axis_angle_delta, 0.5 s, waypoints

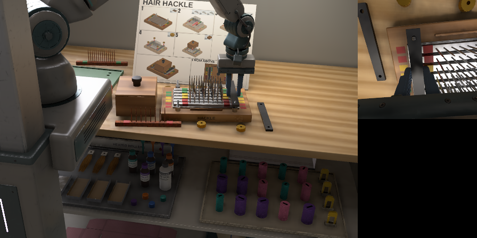R 455 -437 66, 0 0 -100, -16 99 0, 21. Base. Camera -883 -466 716, 86 13 -49, 16 -99 2

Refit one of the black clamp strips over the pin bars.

position: 0.0 0.0 -1.0; gripper: 0.0
base: 0.0 0.0 0.0
